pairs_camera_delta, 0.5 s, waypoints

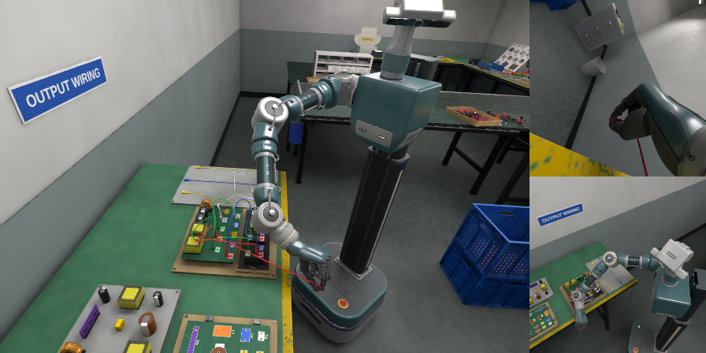R 141 281 726, 16 99 2, 97 -16 -17, 0, tips 16 38 124, 19 52 126, 6 45 63, -10 43 56, -22 42 51. Base. Camera 1425, 5 -84 -54

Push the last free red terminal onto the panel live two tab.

position x=+0 y=+0 z=+0 thumb thumb_x=+0 thumb_y=-3 thumb_z=+0 index index_x=+0 index_y=+3 index_z=+0 middle middle_x=+0 middle_y=+0 middle_z=+0 ring ring_x=+0 ring_y=+0 ring_z=+0 little little_x=+1 little_y=-1 little_z=+0 | base forward=+0 left=+0 turn_left=+0.0
